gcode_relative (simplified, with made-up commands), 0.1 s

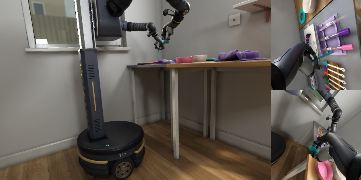R 357 -290 939, 2 32 -95, 6 94 33, 14, tips 15 31 124, 24 61 125, 6 60 126, -10 43 56, -22 42 51. L 547 72 908, 19 54 -82, -71 65 27, 0, tips 18 -36 106, 19 -54 108, 7 -44 68, -10 -42 60, -22 -40 54. Base. Camera -304 -1181 807, 41 89 -17, 90 -43 -6

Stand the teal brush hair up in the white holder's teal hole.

T1 G91 G1 X0.0 Y0.0 Z0.0 A0.0 B0.0 C0.0 S0.0
T2 G91 G1 X12.6 Y18.8 Z2.6 A1.8 B-2.1 C1.5 S0.4
